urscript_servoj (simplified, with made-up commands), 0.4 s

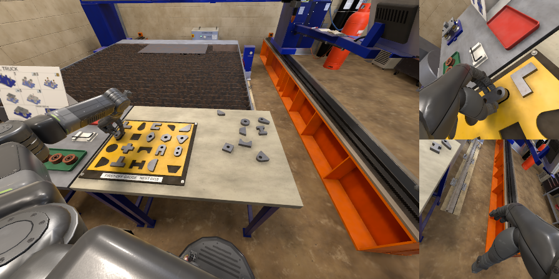R joints 45 114 -37 132 90 -52 33, 332 -399 1063, 0 0 -100, 100 0 0, 96, tips 15 -12 123, 21 106 124, 4 106 125, -13 107 122, -28 104 102. L joints 73 75 -80 77 52 -93 109, 406 649 903, 0 0 -100, 26 -97 0, 21, tips 15 -28 124, 24 -64 126, 6 -64 125, -10 -42 56, -22 -41 51. Torso joints 300. Base. Head 20 45. Camera 84 29 1391, 64 24 -73, 34 -94 -1
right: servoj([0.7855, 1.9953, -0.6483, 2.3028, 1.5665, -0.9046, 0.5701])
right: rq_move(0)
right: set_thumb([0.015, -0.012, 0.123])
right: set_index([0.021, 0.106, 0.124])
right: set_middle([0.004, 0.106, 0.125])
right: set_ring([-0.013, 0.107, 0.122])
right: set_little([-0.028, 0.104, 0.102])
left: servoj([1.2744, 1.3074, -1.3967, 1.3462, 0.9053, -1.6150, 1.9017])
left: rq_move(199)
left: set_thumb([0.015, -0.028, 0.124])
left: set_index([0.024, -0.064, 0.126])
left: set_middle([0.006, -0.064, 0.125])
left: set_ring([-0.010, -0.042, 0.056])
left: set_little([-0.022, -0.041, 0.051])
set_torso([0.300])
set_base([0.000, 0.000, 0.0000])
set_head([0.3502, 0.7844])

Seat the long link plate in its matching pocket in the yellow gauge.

right: servoj([0.7849, 1.9949, -0.6496, 2.3030, 1.5656, -0.9038, 0.5703])
left: servoj([1.2664, 1.2996, -1.4030, 1.3326, 0.9076, -1.6066, 1.9136])
left: rq_move(237)
left: set_thumb([0.016, -0.043, 0.119])
left: set_index([0.023, -0.056, 0.123])
left: set_middle([0.006, -0.057, 0.122])
left: set_ring([-0.011, -0.042, 0.057])
left: set_little([-0.021, -0.041, 0.051])
set_base([0.000, 0.000, 0.0003])
